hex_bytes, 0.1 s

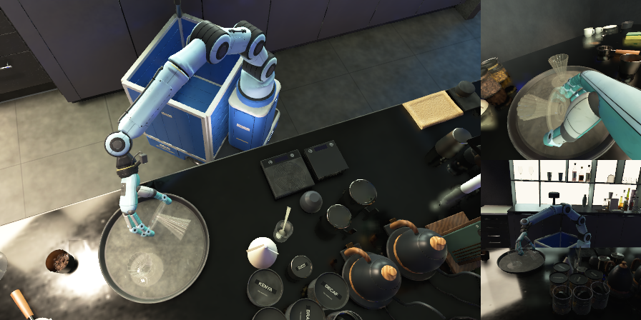R -226 1068 317, 65 71 -29, -40 0 -91, 96, tips 19 -2 148, 25 112 149, 5 112 149, -15 106 145, -33 109 129. Camera 1120, 3 90 44, 100 -4 0

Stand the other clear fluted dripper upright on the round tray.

8008008008008008002798067F37FF80080080080080080080080080080180D800
